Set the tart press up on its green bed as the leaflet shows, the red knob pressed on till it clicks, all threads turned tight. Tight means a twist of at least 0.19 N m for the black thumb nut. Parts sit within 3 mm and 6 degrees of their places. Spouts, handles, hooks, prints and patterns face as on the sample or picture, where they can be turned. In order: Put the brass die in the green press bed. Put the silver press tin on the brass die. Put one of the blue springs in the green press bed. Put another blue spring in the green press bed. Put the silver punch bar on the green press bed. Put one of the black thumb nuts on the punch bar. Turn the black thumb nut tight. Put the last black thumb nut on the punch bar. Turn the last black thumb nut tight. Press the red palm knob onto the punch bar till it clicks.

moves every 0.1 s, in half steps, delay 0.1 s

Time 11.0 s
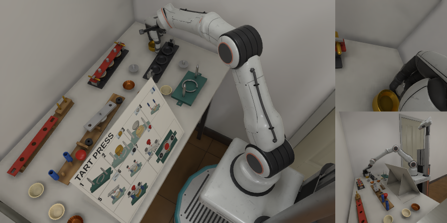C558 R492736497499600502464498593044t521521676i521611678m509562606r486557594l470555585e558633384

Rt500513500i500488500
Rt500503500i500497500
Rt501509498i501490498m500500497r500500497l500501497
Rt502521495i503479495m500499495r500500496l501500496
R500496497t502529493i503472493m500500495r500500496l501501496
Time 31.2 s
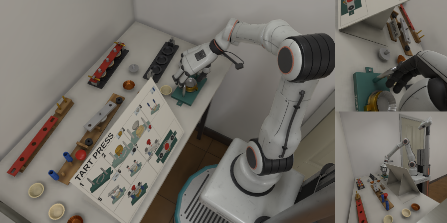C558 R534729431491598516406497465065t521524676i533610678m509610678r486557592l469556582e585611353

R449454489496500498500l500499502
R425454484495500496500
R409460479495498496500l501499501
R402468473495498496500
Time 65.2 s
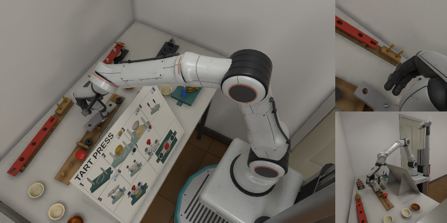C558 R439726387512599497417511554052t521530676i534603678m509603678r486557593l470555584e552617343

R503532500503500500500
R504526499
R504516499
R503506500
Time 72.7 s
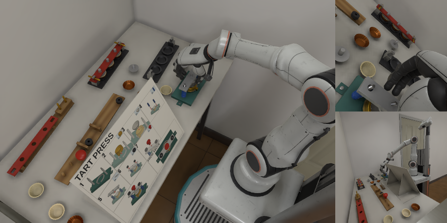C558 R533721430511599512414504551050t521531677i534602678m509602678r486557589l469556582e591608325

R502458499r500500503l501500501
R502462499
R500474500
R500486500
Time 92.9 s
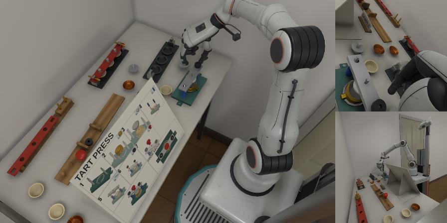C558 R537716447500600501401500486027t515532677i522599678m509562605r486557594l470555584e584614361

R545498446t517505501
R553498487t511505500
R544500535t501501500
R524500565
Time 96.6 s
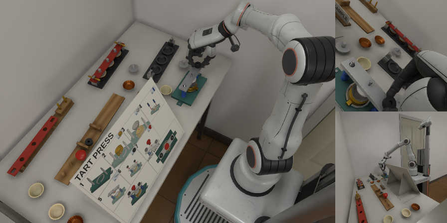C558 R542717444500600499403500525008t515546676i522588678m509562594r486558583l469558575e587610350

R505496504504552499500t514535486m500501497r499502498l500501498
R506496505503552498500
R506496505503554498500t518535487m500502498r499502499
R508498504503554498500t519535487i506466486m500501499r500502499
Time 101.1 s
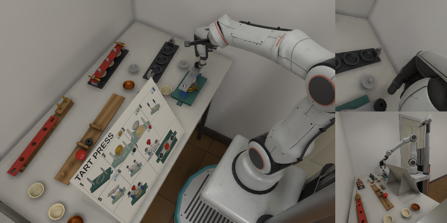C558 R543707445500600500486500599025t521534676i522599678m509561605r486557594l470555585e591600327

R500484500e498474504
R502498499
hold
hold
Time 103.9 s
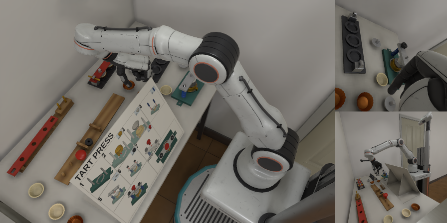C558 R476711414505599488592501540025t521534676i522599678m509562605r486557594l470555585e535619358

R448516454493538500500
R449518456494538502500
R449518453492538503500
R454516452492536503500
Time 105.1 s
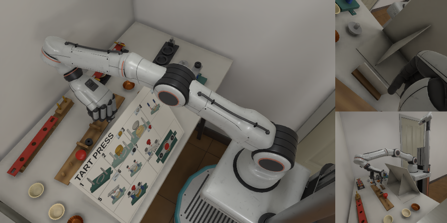C558 R443723380489598481590502457025t521534676i522599678m509562605r486557594l470555585e513650362

R461516439493538508500
R464516442494534509500
R469514448496532508500
R478512461498524507500
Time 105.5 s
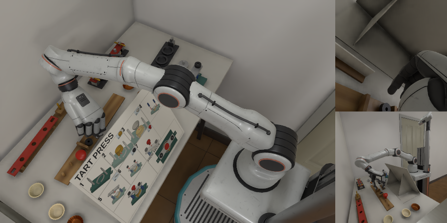C558 R435727367482597483576502435025t521534676i522599678m509562605r486557594l470555585e513648360

R486508478498514507500
R494502492498508507500
R500500500
R502496503498500504500
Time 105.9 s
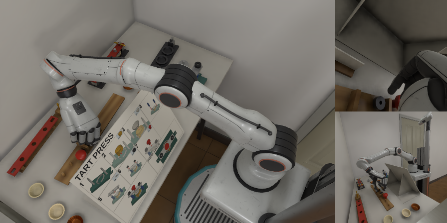C558 R432729362479596484568503427025t521534676i522599678m509562605r486557594l470555585e514645358

hold
R503498500
R504508502498498501500
R507516502
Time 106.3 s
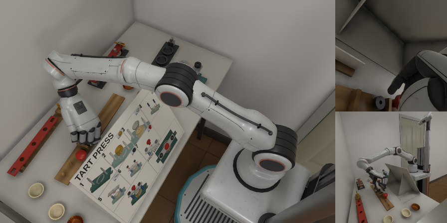C558 R432730362478596484569503427025t521534676i522599678m509562605r486557594l470555585e514644358

R507524502
R506526501500500503500
R503522500
R503512500
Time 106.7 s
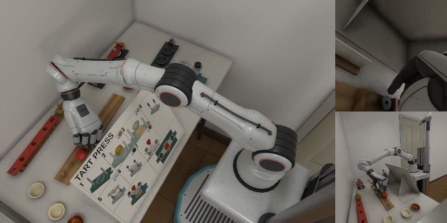C558 R432735362477596483569504428025t521534676i522599678m509562605r486557594l470555585e514645358

R503504500
hold
hold
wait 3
R505496504
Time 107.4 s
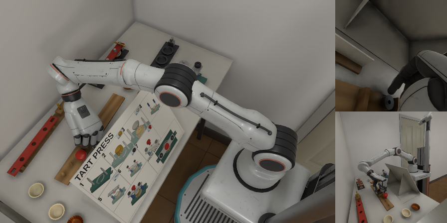C558 R432736362477596483569504428025t521534676i522599678m509562605r486557594l470555585e514645359

hold
hold
hold
R502500499
R500502497
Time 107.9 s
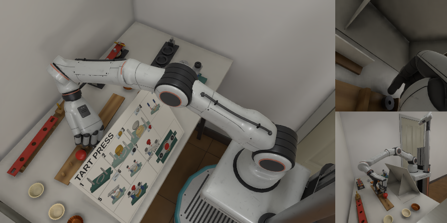C558 R432736363477596483569504428025t521534676i522599678m509562605r486557594l470555585e514645359

hold
hold
hold
Rt500505501i499493500
Rt500510501i500488500
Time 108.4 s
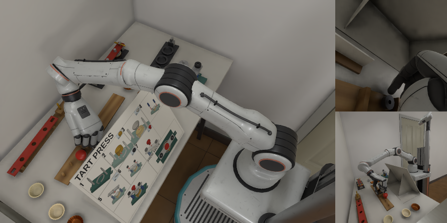C558 R432737362477596483569504428025t521534676i522599678m509562605r486557594l470555585e514646359

Rt500511500i500488499
Rt500506500
Rt500502499
Rt501508498i502491498m500500498r500501497l500501498
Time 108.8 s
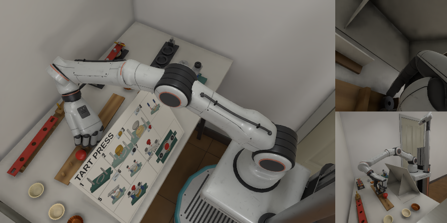C558 R432737362477596483569504428012t521542677i522588678m509562605r486557594l470555585e514646359

Rt501513496i502486496m500499495r500500496l501500496
Rt501515495i502484495r500500496l501501496
R506492501500496500500t501516496i502484495m500500495r500500496l501501496
R509482506500492500500t501515496m500500495r500500496l501501496
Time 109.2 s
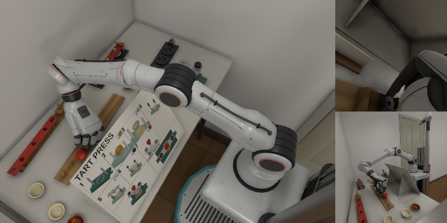C558 R432737362477596483569504428009t521543676i522587678m509561600r486557590l470556580e514646359

R515472514500484500500r500500496
R522466523500474500500m500500496r500501496l500501497
R526464528500466500500m500500496r500501496l500501497
R530466530499462498500
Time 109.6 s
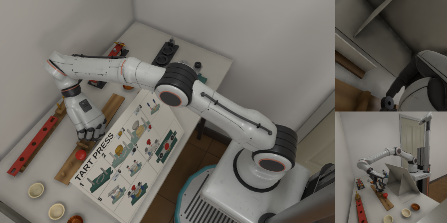C558 R436731366479596479579504439010t521543676i522587678m510561595r486557585l470558576e514645359

R530470530500462497500m500501496r499501497l500501497
R530472530500462497500
R530472530500462497500
R533474530502462499500m499502498r500502498l500501499
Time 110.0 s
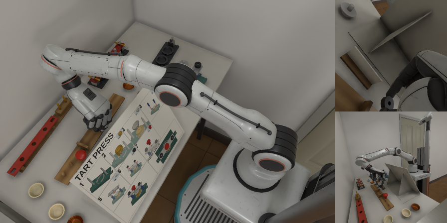C558 R442724372486595474593504464010t521543676i522587678m510562590r486558581l469559573e514646359

R532476529502462499500
R533478530500460497500
R531478532500460497500r499502499
R531478532502462499500
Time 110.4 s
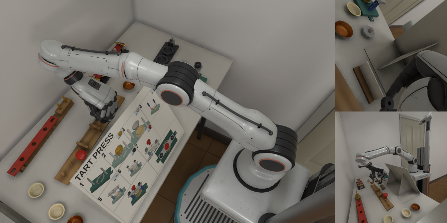C558 R447720378492595471599505488011t521543676i522587678m509564589r486560580l469560572e515644358

R531480532503462498500
R530482533502462499500
R530484533502460499500
R530482533502460499500
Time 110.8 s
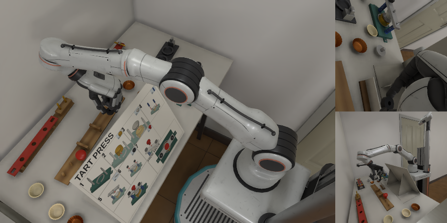C558 R454715386502596471598505521011t521543676i522587678m509564589r485561579l469560572e517638357

R530484533502462499500
R528486534502462499500
R527488535502462499500
R525488534502462499500
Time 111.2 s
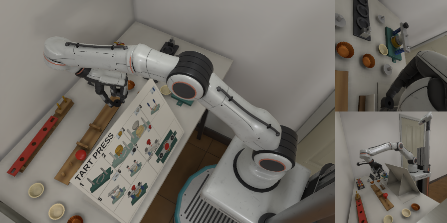C558 R460712393510596472588504548011t521543676i522587678m509564589r485561579l469560572e522631355

R527488532502462499500
R527490532503462500500
R526490531501462502500
R526490531501462502500
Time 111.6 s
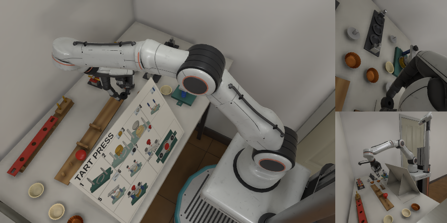C558 R466711401518596477570504571011t521543676i522587678m509564589r485561579l469560572e528623353

R526490528503462500500
R526492528503462500500
R525492526500462500500
R526490525500462500500
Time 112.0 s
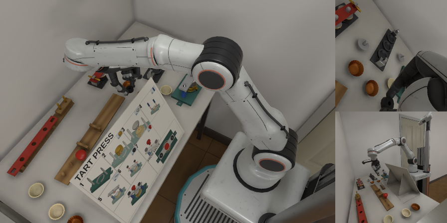C558 R471709407524596483547504588011t521543676i522587678m509564589r485561579l469560572e536615351

R527490522501462502500
R526490521501464502500
R526490521503462500500
R524490519503462500500
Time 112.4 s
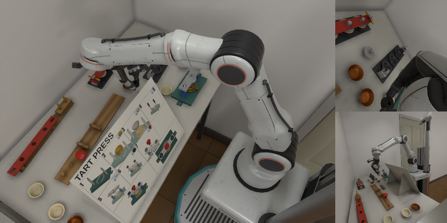C558 R477707413528595490520505598011t521543676i522587678m509564589r485561579l469560572e545608348

R524488519501462502500
R524488519501464502500
R526486518501464502500
R525486516501462502500
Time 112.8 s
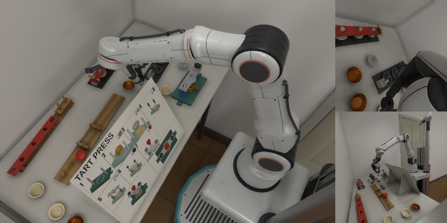C558 R481706417530596499492504600011t521543676i522587678m509564589r485561579l469560572e556603346

R525484516500462503500
R526486515498462501500
R531488512500464500500
R535492506501464502500
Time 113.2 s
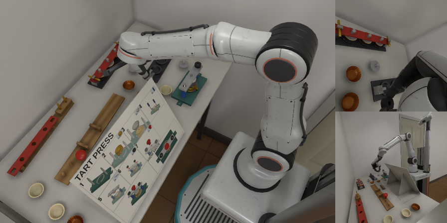C558 R487703421529596507463505593011t521543676i522587678m509564589r485561579l469560572e567598342

R537494502500462503500
R543496500500462503500
R544498499501464502500
R546502495500464500500
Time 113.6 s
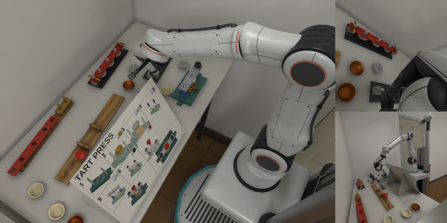C558 R494702422525596515439504579011t521543676i522587678m509564589r485561579l469560572e579595337

R545504493498464501500
R547506492498464501500
R545506493498466501500
R541506494498472501500
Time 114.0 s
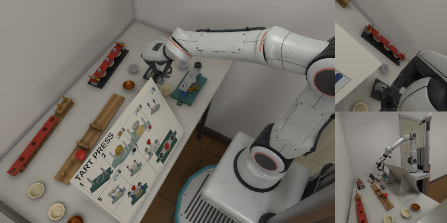C558 R504703421520596521419504559011t521543676i522587678m509564589r485561579l469560572e589594331

R535504496497476500500
R534506495499476498500
R534506495500474500500
R535508493497474500500
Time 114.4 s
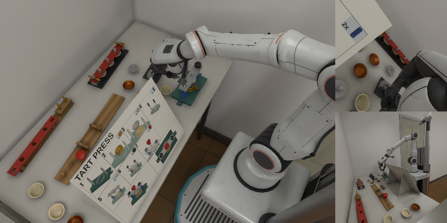C558 R511705420516596525409504542011t521543676i522587678m509564589r485561579l469560572e593595326

R535506496497476500500
R536510495500474500500
R538510494500472500500
R540512493497470500500
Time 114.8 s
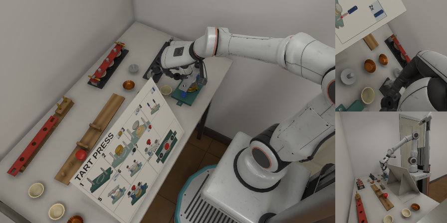C558 R519707419510596527403504524011t521543676i522587678m509564589r485561579l469560572e595595322

R542516493497468500500
R541520494499470498500
R529520496500478500500
R516516498499488498500
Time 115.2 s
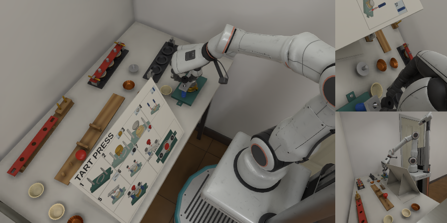C558 R526710418504596529400503502011t521543676i522587678m509564589r485561579l469560572e593595321

hold
R500502500t500514496i503483495
hold
hold
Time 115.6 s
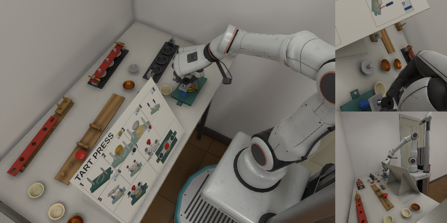C558 R528712418504596529400504499011t521543676i522587678m509564589r485561579l469560572e592595323

hold
hold
R500500500
hold
hold
R500500500
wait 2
R497500500501500504500
R496502498503500508500
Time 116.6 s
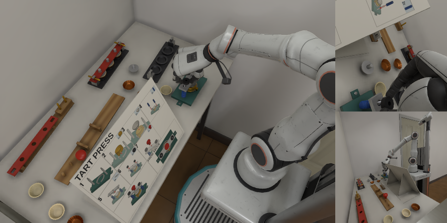C558 R527712418504596528400504499011t521543676i522586678m509564589r485561579l469560572e592595323

R497506500503500508500
R497506500502500506500
R500508500
R500508500501500502500
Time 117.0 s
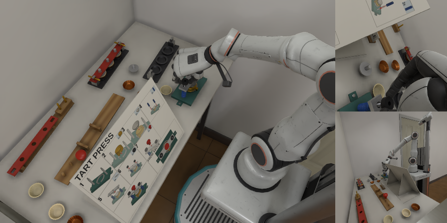C558 R526713418499595530400499499011t521543676i522586678m509564589r485561579l469560572e592595323

R500508500t503515496i502484495
R500510497
hold
R500510500
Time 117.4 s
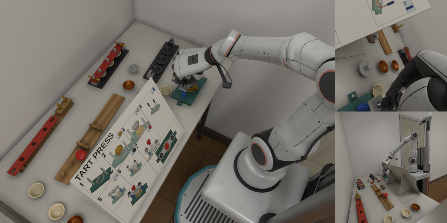C558 R526713418498595531400498499011t520543676i522586678m509564589r485561579l469560572e592595324

R500510500
hold
hold
R502504499
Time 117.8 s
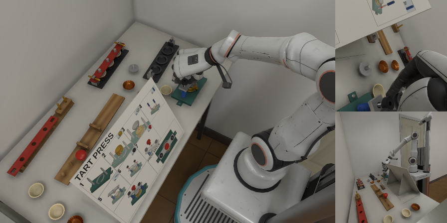C558 R526713418498595531400498499011t520543676i522586678m509564589r485561579l469560572e592595324

R502498499
R502498499501500502500
R502500496504500502500
R504502495507500502500
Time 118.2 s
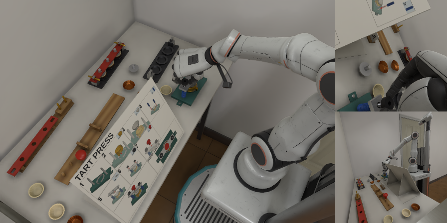C558 R526713418498595531400498499011t521543676i522586678m509564589r485561579l469560572e592595323

R502504496507500502500
R502504499
R500504500
R500506500
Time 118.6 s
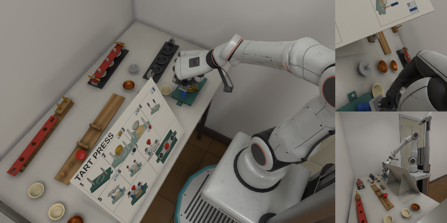C558 R527714417497594535400497499011t522543676i522586678m509564589r485561579l469560572e593595321

R500506500
R502504499
hold
hold
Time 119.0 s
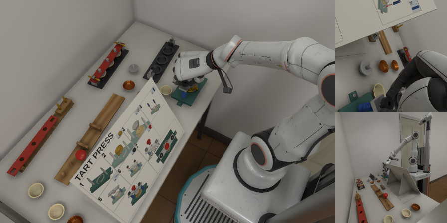C558 R527715417497594535400497499011t522543676i522586678m509564589r485561579l469560572e592595322

hold
R498502501497500500500
R498504504495500496500
R498506504492500496500
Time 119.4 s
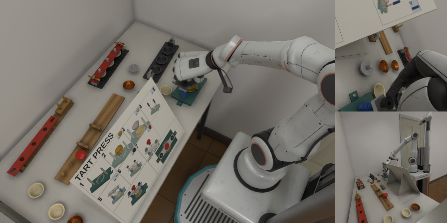C558 R526715417497594534400497499011t522543676i522586678m509564589r485561579l469560572e592595322

R498504504493500498500
hold
hold
Rt501511498i502488497
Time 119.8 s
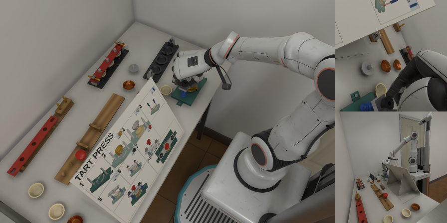C558 R526716418499595530400499499012t522542676i522587678m509564589r485561579l469560572e591595325

Rt500504499i500496499
Rt500499500i500501500
Rt500499500i500501500
Rt500499500i500502500
Rt500498500i499503500
Rt500495500i499508500m500499502r500499502l500499502
Rt500491500i499510500m500500503
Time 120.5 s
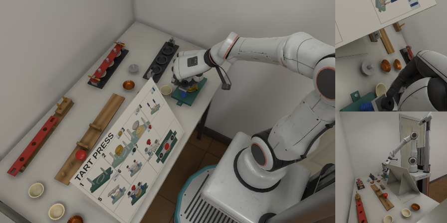C558 R526716418499595530400499499016t522539676i522590678m509564589r485561579l469560572e591595325

Rt500495500m500498509r500497508l501497507
Rt500499500m500499506r500498505l502496506
Rm500499509r501496506l501498507
R501500502494500499500m500500508r500498505l501499506
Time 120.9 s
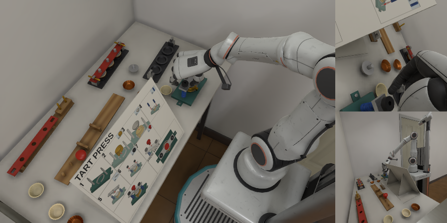C558 R526716418499595530400499499026t522534677i521599678m509562597r486558586l470556579e591595326

R502498503487500500500m500500507l500501504
R502498506480500500500r500500503l500500502
R505498506474500499500m500500502r500501502
R506498508473500498500r500501502
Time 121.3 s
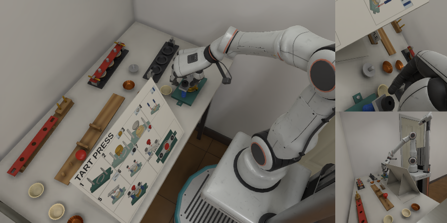C558 R526716418499598519400499499025t522534677i521599678m509562604r486556592l469556584e589594330

R505498506473500498500r500501502
R504500505479500498500
R506500498484500499500
R514500469
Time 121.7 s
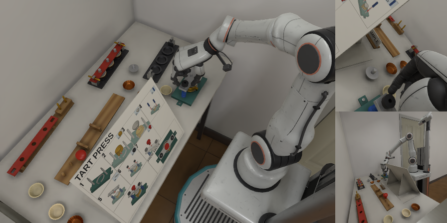C558 R527716418500600502400500499025t522534677i521599678m509561605r486557594l469555584e586595340

R524500449
R528498487
R524498545
R505500576
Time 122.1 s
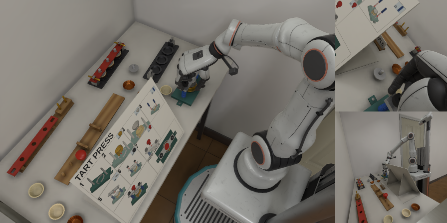C558 R532716414500600501400500499025t522534677i522600678m509561605r486557594l469555584e588595336

R485500584
R466504551i500488498
R450500510i500496499
R455498467i500499500
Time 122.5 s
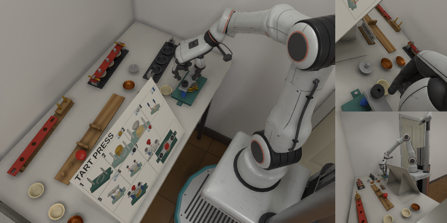C558 R527716427500600499400500499025t522534677i521598678m509562605r486557594l469555584e584597349

R469496439
R495498424
R518498424
R537498449t505508499
